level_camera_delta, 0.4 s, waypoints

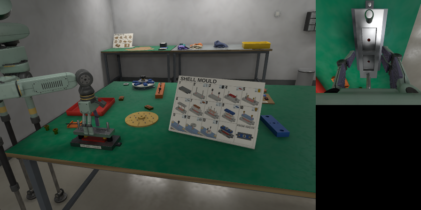R -333 465 884, 0 100 1, -24 1 -97, 70. Base. Camera 552, -2 38 92, 100 5 0

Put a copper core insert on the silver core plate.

R504477585500474500500 B500500500
